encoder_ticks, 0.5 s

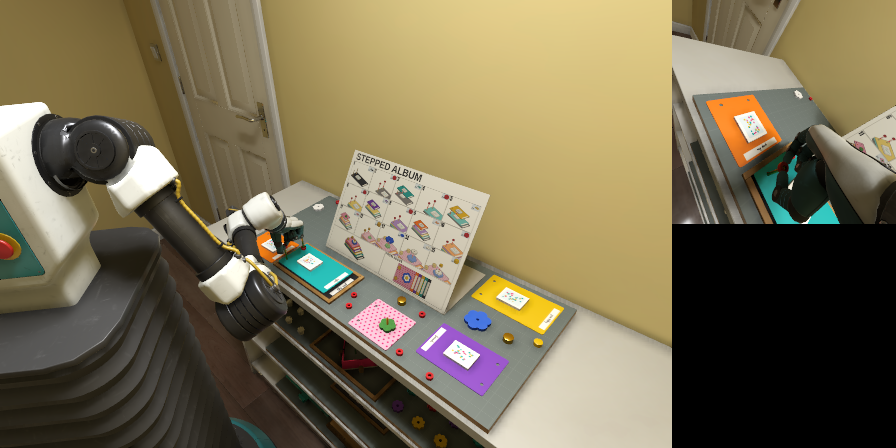R joints -24 31 118 5 -61 40, 337 -373 866, 0 0 -100, 94 -35 0, 4, tips 18 34 106, 18 60 107, 7 45 66, -10 41 58, -21 41 53. Torso joints 440. Base. Camera -600 -509 1558, 83 -1 -56, -7 -99 -8
1778,2402,3393,2107,1351,2506,4,18,34,106,18,60,107,7,45,66,-10,41,58,-21,41,53,440,0,0,2048

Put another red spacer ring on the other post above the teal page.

1786,2379,3364,2096,1373,2488,0,18,36,105,19,58,106,7,45,66,-10,42,58,-21,40,54,440,0,0,2048
